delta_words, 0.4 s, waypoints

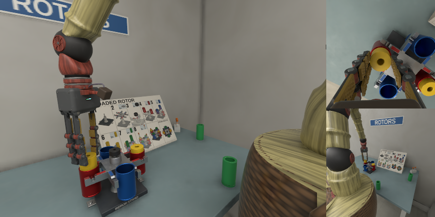R -214 190 379, 0 100 0, 29 0 96, 41. Base. Camera 349, 0 18 98, 100 2 0

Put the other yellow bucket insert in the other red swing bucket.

R right 1 down 16 tipaway 0 close 3 B500500500
